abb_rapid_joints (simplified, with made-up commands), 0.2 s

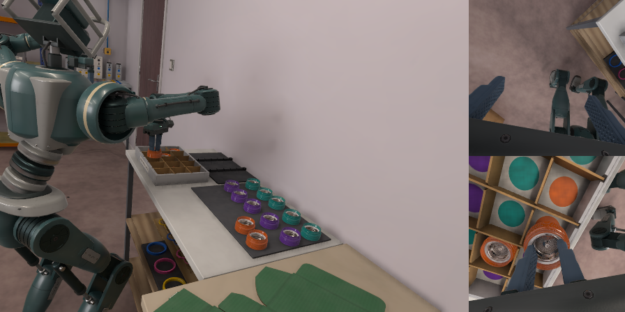R joints 103 33 -105 111 -83 79 -14, 406 -98 91, 0 0 -100, -100 -1 0, 29. L joints 140 64 -110 111 119 -107 47, 359 302 301, 0 0 -100, 0 -100 0, 110. Torso joints 317. Base. Camera -597 -900 499, 88 37 -30, 43 -89 15
T_ROB_R: MoveAbsJ [102.6,32.6,-105.0,111.0,-83.0,78.6,-14.5], v10, fine, tool0;
T_ROB_R: g_MoveTo 28.7;
T_ROB_L: MoveAbsJ [140.1,64.1,-109.7,110.9,119.3,-106.6,47.4], v10, fine, tool0;
T_ROB_L: g_MoveTo 110.0;
Set_torso [316.9];
Set_base [0.0,0.0,0.0];

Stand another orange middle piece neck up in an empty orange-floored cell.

T_ROB_R: MoveAbsJ [102.1,32.7,-105.4,111.1,-83.6,78.2,-14.5], v30, fine, tool0;
T_ROB_R: g_MoveTo 33.7;
Set_base [0.1,0.1,0.0];
